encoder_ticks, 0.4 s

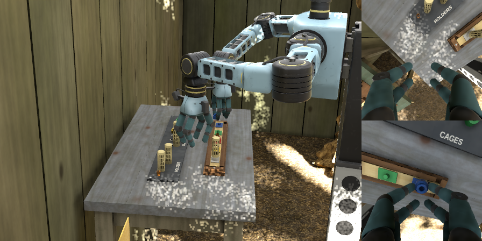R joints 83 47 -106 116 -104 73 -48, 395 -152 68, 0 -1 -100, 50 -87 1, 22, tips 19 -19 130, 19 19 130, -19 12 129, -19 -12 128. L joints 89 96 -92 127 -92 87 -88, 347 378 179, 0 0 -100, -49 -87 0, 34, tips 19 25 131, 19 -25 131, -19 -25 131, -19 25 131. Torso joints 789. Base. Camera -30 1675 734, 29 -89 -35, -95 -31 1
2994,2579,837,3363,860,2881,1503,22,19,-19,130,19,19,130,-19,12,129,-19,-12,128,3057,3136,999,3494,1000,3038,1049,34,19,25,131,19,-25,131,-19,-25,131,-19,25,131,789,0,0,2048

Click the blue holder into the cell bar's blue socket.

2979,2586,825,3376,844,2874,1513,7,19,-15,129,19,12,128,-19,12,128,-19,-12,128,3057,3137,1000,3495,1000,3039,1049,34,19,25,131,19,-26,131,-19,-26,130,-19,26,131,789,0,0,2048
